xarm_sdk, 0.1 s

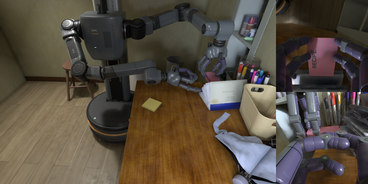R 350 593 64, -20 98 -9, 96 18 -20, 0, tips 22 31 124, 22 9 152, -22 87 176, -22 26 117. L 295 686 65, -9 -2 -100, -18 98 0, 52, tips 22 35 176, 22 -36 176, -22 -36 176, -22 38 175. Camera 1204 346 571, -80 -9 -59, -9 100 -3
right.set_servo_cartesian([349.9, 593.2, 64.0, -115.6, -77.5, 36.6])
right.set_gripper_position(0)
right.move_thumb(22.1, 31.2, 124.3)
right.move_index(22.1, 8.8, 151.8)
right.move_middle(-22.1, 86.6, 176.1)
right.move_ring(-22.1, 26.1, 116.8)
left.set_servo_cartesian([295.3, 685.8, 64.7, 180.0, -5.2, -169.9])
left.set_gripper_position(293)
left.move_thumb(22.1, 35.1, 175.5)
left.move_index(22.1, -36.2, 175.7)
left.move_middle(-22.1, -36.2, 175.7)
left.move_ring(-22.1, 37.6, 175.5)

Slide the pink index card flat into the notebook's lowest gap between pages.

right.set_servo_cartesian([349.8, 593.4, 62.4, -115.3, -76.7, 36.8])
right.move_thumb(22.1, 34.6, 122.8)
right.move_index(22.1, -2.3, 144.0)
right.move_middle(-22.1, 90.6, 175.1)
right.move_ring(-22.1, 26.2, 116.6)
left.set_servo_cartesian([299.6, 687.3, 63.4, 180.0, -5.2, -169.9])
left.set_gripper_position(211)
left.move_thumb(22.1, 28.8, 174.0)
left.move_index(22.1, -26.7, 173.9)
left.move_middle(-22.1, -26.5, 173.9)
left.move_ring(-22.1, 27.9, 173.8)
